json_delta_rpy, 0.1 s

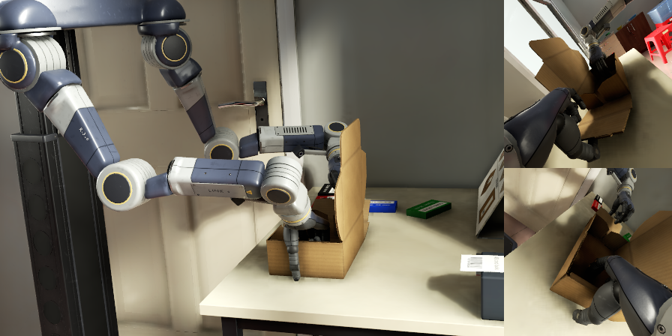R 523 15 15, 1 4 -100, -15 99 3, 72, tips 15 3 124, 23 91 125, 6 90 125, -10 40 66, -21 39 60. L 475 313 49, 23 -39 -89, -45 77 -45, 33, tips 16 -14 110, 15 -81 112, 6 -44 74, -10 -40 66, -21 -39 60. Base. Camera 1125 -1114 498, -52 83 -21, 85 51 -7

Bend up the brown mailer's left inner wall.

{"right": {"grip": 0.82}, "left": {"position": {"x": 0.9, "y": -6.0, "z": 5.7}, "rotation": {"roll": 0.4, "pitch": 0.2, "yaw": 0.0}, "grip": 0.33}}
